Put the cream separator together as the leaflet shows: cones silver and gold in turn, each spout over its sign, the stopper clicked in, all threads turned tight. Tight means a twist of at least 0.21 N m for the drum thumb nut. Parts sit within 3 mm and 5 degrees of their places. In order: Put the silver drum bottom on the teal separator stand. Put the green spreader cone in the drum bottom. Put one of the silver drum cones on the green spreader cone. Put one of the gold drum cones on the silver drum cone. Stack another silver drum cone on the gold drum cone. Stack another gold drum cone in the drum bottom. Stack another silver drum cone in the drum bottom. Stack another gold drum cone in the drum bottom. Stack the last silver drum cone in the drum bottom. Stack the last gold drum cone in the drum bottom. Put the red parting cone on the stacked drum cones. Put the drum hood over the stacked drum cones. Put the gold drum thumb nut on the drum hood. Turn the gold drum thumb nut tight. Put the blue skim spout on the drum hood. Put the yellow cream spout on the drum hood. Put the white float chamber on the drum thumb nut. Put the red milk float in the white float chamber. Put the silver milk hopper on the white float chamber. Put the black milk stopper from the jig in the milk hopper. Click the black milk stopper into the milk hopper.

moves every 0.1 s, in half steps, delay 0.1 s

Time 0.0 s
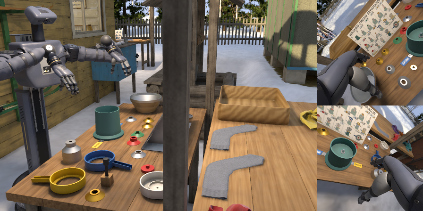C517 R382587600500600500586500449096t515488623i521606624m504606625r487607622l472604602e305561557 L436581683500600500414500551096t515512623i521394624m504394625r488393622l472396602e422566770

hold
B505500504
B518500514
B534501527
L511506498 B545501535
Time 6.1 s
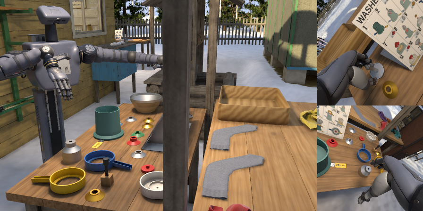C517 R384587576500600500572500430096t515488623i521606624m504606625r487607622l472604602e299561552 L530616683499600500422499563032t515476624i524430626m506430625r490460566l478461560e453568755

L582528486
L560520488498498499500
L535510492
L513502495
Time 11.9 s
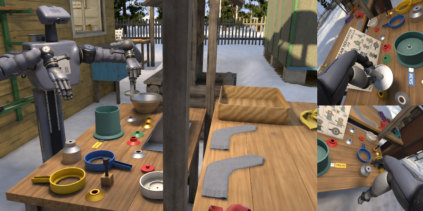C517 R384587576500600500572500430096t515488623i521606624m504606625r487607622l472604602e300561552 L453587641500600500465500594014t515471624i524441626m506442625r490458556l478458551e460567738

L426510417500516500500t501489497i499508497m500504498r500499500
L430510415500516500500
L431516414499516502500
L434520416499516502500
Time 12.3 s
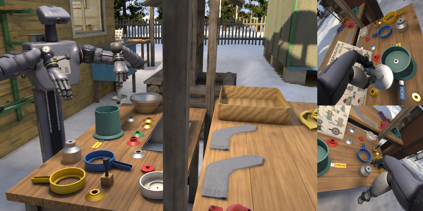C517 R384587576500600500572500430096t515488623i521606624m504606625r487607622l472604602e300561552 L437590623499600501476499597014t515471624i524441625m507442625r490457556l478458551e462572715

L445524431498514499500
L460528448498510499500
L479534474
L493536493500502500500
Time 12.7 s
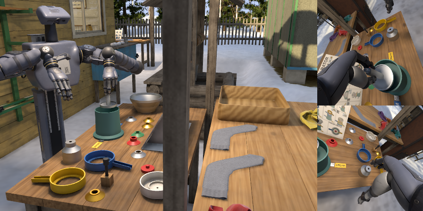C517 R384587575500600500572500430096t515488623i521606624m504606625r487607622l472604602e300561552 L428596611500600500484499599014t515471624i524441625m507442625r490457556l478458551e460576702

L499524502
hold
hold
L500498500
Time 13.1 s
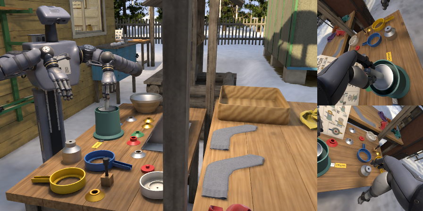C517 R384587576500600500572500430096t515488623i521606624m504606625r487607622l472604602e300561552 L428599611500600500484500599014t515471624i524441625m507442625r490457556l478458551e460578703

hold
L502504501
L500508500497500501500
L500510500
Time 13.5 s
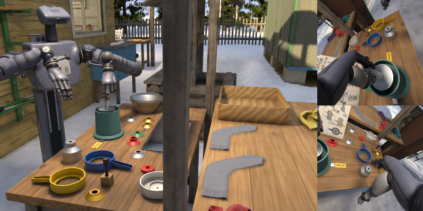C517 R384587576500600500572500430096t515488623i521606624m504606625r487607622l472604602e299561552 L428600611500600500484500599014t515471624i524441625m507442625r490457556l478458551e460579703

L500510500497500501500
L500510500
L500510500
L500510500
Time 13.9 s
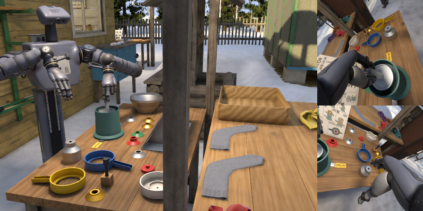C517 R384587576500600500572500430096t515488623i521606624m504606625r487607622l472604602e299561552 L428602611500600499484501599014t515471624i524441625m507442625r490457556l478458551e459580705

L500510500t502488497i498508497m500503499e501500506
L498510499e503498507
L500510500
L500510500
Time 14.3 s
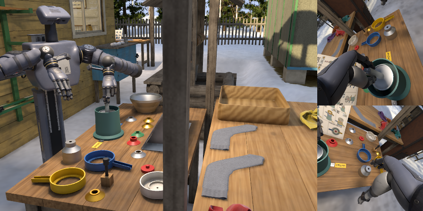C517 R384587576500600500572500430096t515488623i521606624m504606625r487607622l472604602e299561552 L428605611499600498484501599014t515471624i524441625m507442625r490457556l478458551e459580705

L500512500
L500512500
L500512500
L500494500
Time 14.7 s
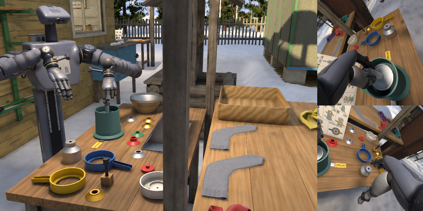C517 R384587576500600500572500430096t515488623i521606624m504606625r487607622l472604602e299561552 L428607611499600498484501599014t514471624i524441625m507442625r490457556l478458551e459582706

hold
hold
hold
hold
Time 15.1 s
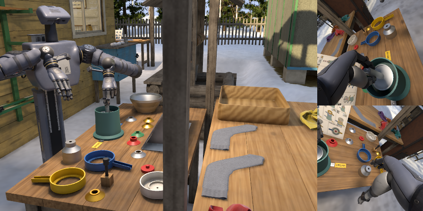C517 R384587576500600500572500430096t515488623i521606624m504606625r487607622l472604602e299561552 L428607611499600499484501599014t515471624i524441625m507442625r490457556l478458551e459581706

hold
L500504500
L500508500
L499510502
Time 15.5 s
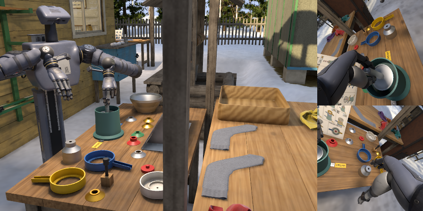C517 R384587576500600500572500430096t515488623i521606624m504606625r487607622l472604602e299561552 L428607611500600498484501599014t514471624i524441625m507442625r490457556l478458551e459581706

L499512502t503491498i499506498m500503499
Lt501497500i500502500m500501500
Lt500501500i500499500m500499500
L500500500t499502500i500498500m500497500
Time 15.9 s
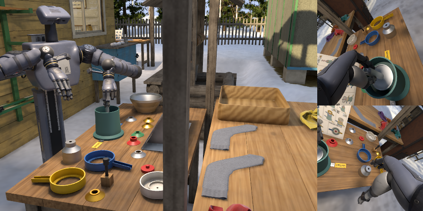C517 R384587576500600500572500430096t515488623i521606624m504606625r487607622l472604602e299561552 L428609611499600498484501599016t515472625i524440626m507441625r490457556l478458551e459582706

Lt500503500i500497500m500496500
Lt500504500i500496500m500495500
Lt500507500i500490500m500489500r500502503l501502502
Lt500504500l500501503
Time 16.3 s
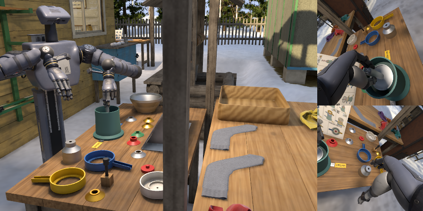C517 R384587576500600500572500430096t515488623i521606624m504606625r487607622l472604602e299561552 L428609611500600499484501599024t515475625i524437626m507437625r490457556l478458551e459582706

Lt500501500r500502507l501502506
Lr500500504l500501504
Lr500500503
Lr500500502l500500502
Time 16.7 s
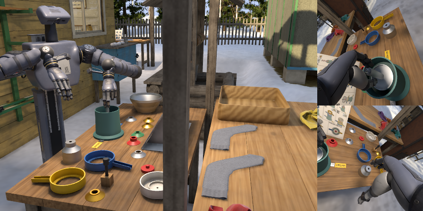C517 R384587576500600500572500430096t515488623i521606624m504606625r487607622l472604602e299561552 L428609611499600499484501599034t515478625i524429626m507428625r490459563l478461557e459582706

hold
Lr500500502
Lr500500502l500500501
L500496500
L500480500r500501501
L500460500l501500501
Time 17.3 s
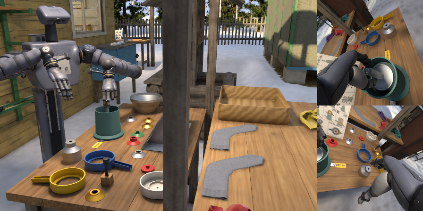C517 R384587576500600500572500430096t515488623i521606624m504606625r487607622l472604602e299561552 L428607611500600498484501599034t515478625i524429626m507428625r490459566l478461559e459582706

L500440500
L502428501
L513434499
L527452499
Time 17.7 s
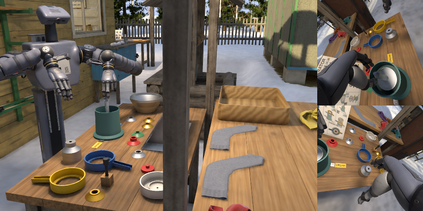C517 R384587576500600500572500430096t515488623i521606624m504606625r487607622l472604602e299561552 L430592611500600498484502599034t515478625i524429626m507428625r490460566l479461560e460575703

L550472498
L563488497
L556498497
L540504498
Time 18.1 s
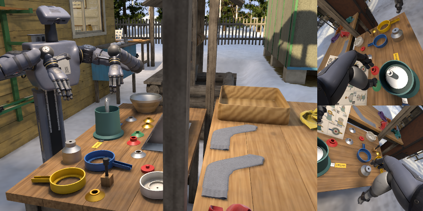C517 R384587576500600500572500430096t515488623i521606624m504606625r487607622l472604602e299561552 L441590611499600499484501599034t515478625i524429626m507428625r490460566l479461560e461573705

L520504499498500499500
hold
hold
hold
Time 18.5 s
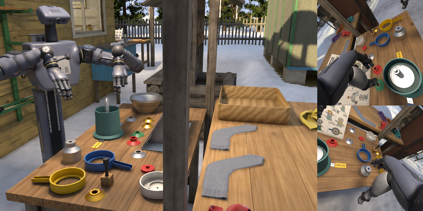C517 R384587576500600500572500430096t515488623i521606624m504606625r487607622l472604602e299561552 L443590610500600498484502599034t515478625i524429626m507428625r490460566l479461560e461573707

L500500500
Lt500501500i499498500m499501500
Lt500508501i498490502m499508496
Lt500520501i496477501m498524477
Lt500529499i495472499m499525462
Lt500527497i494477496m501516461
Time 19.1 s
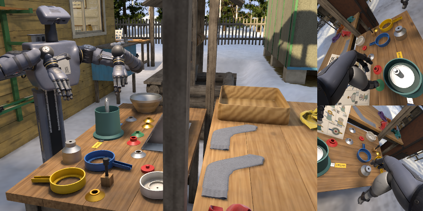C517 R384587576500600500572500430096t515488623i521606624m504606625r487607622l472604602e299561552 L443590610500600498484502599052t515496626i520407627m505451603r490460566l479461560e461573707

Li495487496m501506476
Li497496498m501502490
Lm501501494
Lm500500495
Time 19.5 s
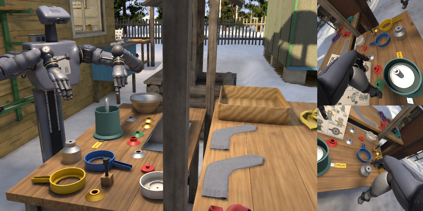C517 R384587576500600500572500430096t515488623i521606624m504606625r487607622l472604602e299561552 L443590610500600498484502599070t515512623i516399625m506457577r490460566l479461560e461573707

hold
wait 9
Ri499500500m500491500r500498500
Ri497500500m500470494r500475500l501490505
Ri495500500m501447474r501445484l504460505
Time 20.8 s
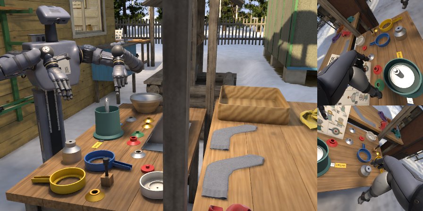C517 R384587576500600500572500430096t515488623i520606624m504594625r487600622l472602603e299561552 L443590610500600498484502599070t515513623i516399625m506457574r490460566l479461560e461573707

Ri495500500m502449453r502441459l507438483
Rm502470457r502462446l506448457
Rr502487462l503475456
Rl500498475
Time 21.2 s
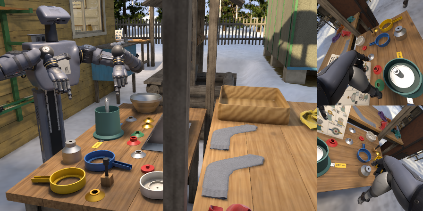C517 R384587576500600500572500430072t515488623i515605624m506544578r489540575l479538577e299561552 L443590610500600498484502599070t515513623i516399625m506457574r490460566l479461560e461573707

Rr500500496l500501491
Rm500500499l500501497
R504504512500498500500t500508502i500486502l501500497 L507512500501502503500t500486502i499507500
R513512533501492498500t500512501i500483498 L517534500500504507500t501483500i500511500
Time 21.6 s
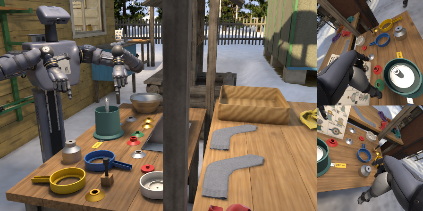C517 R384587576500600500572500431069t515489623i515602625m506544574r490540567l478539561e300561552 L444591610499600498485502599067t515510623i515399625m506457574r490460566l479461560e461573707

R524522557504486498500t500512501i500485496 L532560500500506510500t501484498
R533528579505482496500t500510498i500488486 L543582501498508513500t500489491i500510490
R536532588506480495500t500509493i501488485 L549594500499508516500t500488484i500512483e491534528
R537534591506478495500t500512486i501493490 L550596498499508516500i501511484
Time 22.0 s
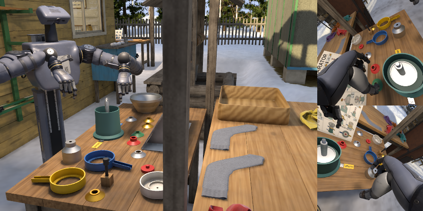C517 R391593592503600504580500440042t515505623i515580613m506544574r490540566l479539560e311565553 L451607610489599498490501599037t516489616i515418617m506457574r490460566l479461560e460580712

R537536591508478496500t501511484i501497495 L548596497499510516500t500498498i500500501
R538538594508478496500t500509492i500499499e570528519 L547600498499510516500t500495498i500502501m500500498r500499498l500500498
R539538592508478496500t500511500i502489495m500500498r500500498l500500498 L547596498500510517500t500500499i500500499m501500500r499500500l500501500
R537538591508480496500t500501499i500499500m500499500r500500499l500499500 L547592498501508516500t500497497i501504494m500500499r500500499l500500499
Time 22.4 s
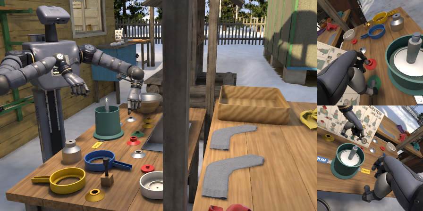C517 R399601612505599509589500454026t516518610i517574607m506544574r490540566l479539559e326572557 L462629610476597499497500600028t516483609i516422612m506457573r490460565l479461559e457588711

R537538591507480497500t500507497i501493498m500500498r500500498l500500499 L540578498499508512500t500497499i501504496m500500497r500500498l500500498
R537540591507478497500t500497496i499506502m500500501r500500501l500500501 L528558498499506509500t500495499i500505498r500500497l501500497
R537540591508478496500e557532537 L517536500t501500498i500500499m500500502r500500502l500500501
R535542590508478496500e553530539 L507514500502500501500r500500502l500500502
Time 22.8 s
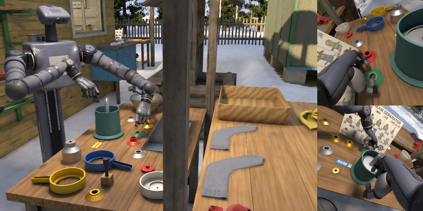C517 R407609632505599515595500469025t516519607i516574607m506544574r490540566l478539559e340580565 L468642609469595500501500600024t516480608i516426608m506457571r490460563l479461557e454593705

R535542590507478497500 Lr500500502l500500502
R536544588508478498500 Lt500501500r500500501l500500501
R536546588508478498500
R536548585508480498500
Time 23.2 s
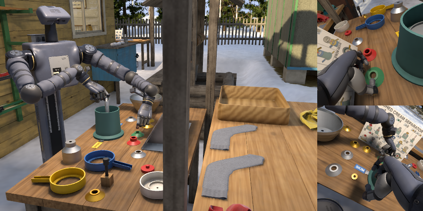C517 R415619652502598521599501485027t516518607i516576608m506544574r490540566l478539560e350587575 L468642609469595501501499600027t516482607i516424608m506457575r490460566l479461559e454593705

R536550585508480498500e534532550
R535554583509478497500e531528550
R532560578508478498500e525528549
R528564568508480498500e519530547
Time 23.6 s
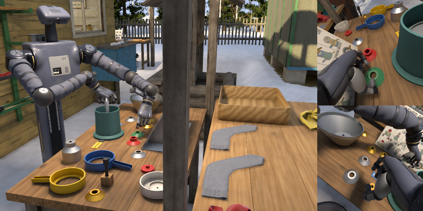C517 R421629668500596527600500500027t516518607i516576608m506544574r490540566l478539560e358593586 L468642609469595501501499600027t516482607i516424608m506457575r490460566l478461559e454593705

R523560552506484499500e507534539 L500500500
R514552529506488499500e491544530
R506534512504492501500e484538520
R502516501e490518508
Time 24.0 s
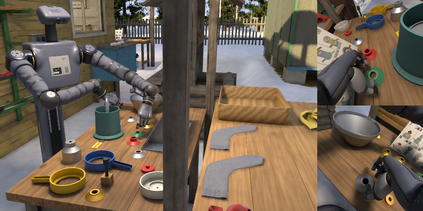C517 R426642678496595530599501512027t516518607i516576608m506544574r490540566l478539560e357601593 L468642609469595501501499600027t516482607i516424608m506457575r490460566l478461559e454593705

hold
hold
hold
L500518500
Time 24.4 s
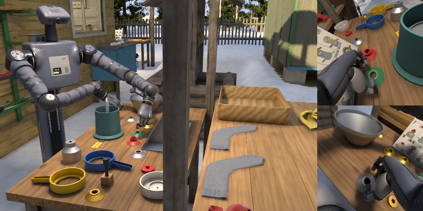C517 R426642678496595531599500512027t516518607i516576608m506544574r490540566l478539560e357602594 L468642609469595501501499600027t516482607i516424608m506457575r490460566l478461559e454593705

L499536497498502499500
L498542499
L500534500
L500520500
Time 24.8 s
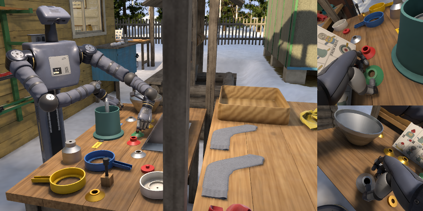C517 R426642678496595531599500512027t516518607i516576608m506544574r490540566l478539560e357602594 L468649609469595501502500600027t516482607i516424608m506457575r490460566l478461559e452596704

L500506500
L500500500
Lt500495500i500504500
Li501505500
Li501505500
